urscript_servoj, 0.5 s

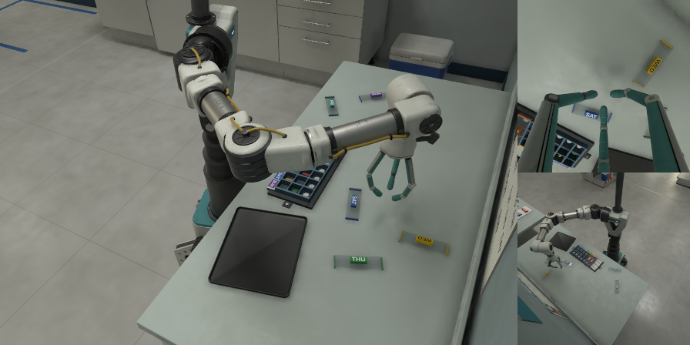R joints 94 58 -81 82 -91 98 -54, 587 -335 924, -2 1 -100, -20 -98 0, 29, tips 0 -21 199, 18 11 199, -18 11 199. Torso joints 282. Base. Camera 502 -1172 1744, -22 70 -68, 97 24 -7
servoj([1.6470, 1.0050, -1.4159, 1.4367, -1.5920, 1.7185, -0.9350])
rq_move(212)
set_thumb([0.000, -0.021, 0.199])
set_index([0.018, 0.011, 0.199])
set_middle([-0.018, 0.011, 0.199])
set_torso([0.282])
set_base([0.000, 0.000, 0.0000])

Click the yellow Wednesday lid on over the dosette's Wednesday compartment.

servoj([1.6734, 0.8622, -1.4228, 0.9308, -1.6657, 1.6973, -1.3046])
set_index([0.019, 0.011, 0.199])
set_middle([-0.019, 0.011, 0.200])
set_base([0.000, 0.000, -0.0001])
